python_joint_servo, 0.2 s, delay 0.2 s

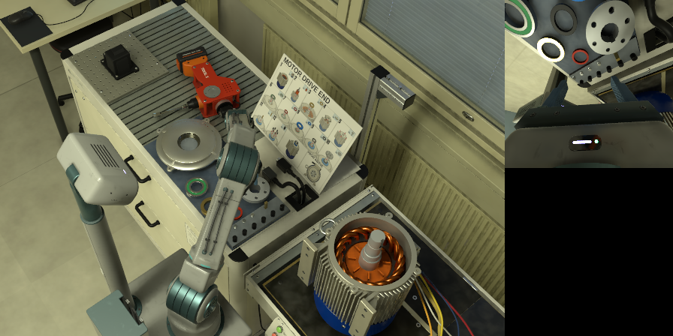R joints -20 38 27 94 -22 75 -3, 441 272 151, -20 -32 -93, 85 -52 0, 83. Torso joints 596. Base. Camera -273 -620 1798, 38 45 -81, 78 -63 2
arm.servo_j([-0.357, 0.671, 0.463, 1.637, -0.385, 1.305, -0.056])
arm.gripper.move(0.083)
torso.move(0.596)
base.move(0.000, 0.000, 0.000)

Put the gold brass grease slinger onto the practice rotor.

arm.servo_j([-0.557, 0.829, 0.453, 1.597, -0.420, 1.362, 0.066])
